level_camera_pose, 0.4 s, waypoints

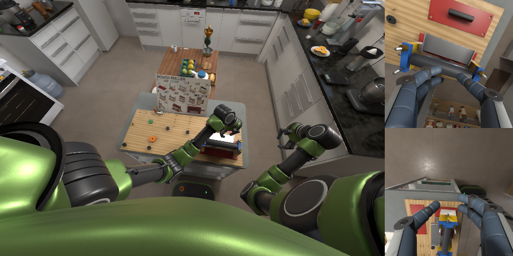R 487 662 265, 0 100 0, 0 0 -100, 32, tips 0 -25 146, 12 24 146, -12 24 147. L 211 705 331, -1 100 1, 100 0 6, 28, tips 0 23 145, 12 -22 147, -12 -22 147. Base. Head 8 62. Camera 1825, 0 88 47, 100 0 0
R622665316500600500500500400032t500500500i500500500m500500500 L553676333499600501600500506028t500500500i500500500m500500500 B500500500 E500500

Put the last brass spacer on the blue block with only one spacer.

R622665316500600500500500400033 L516680348499600500592501538029
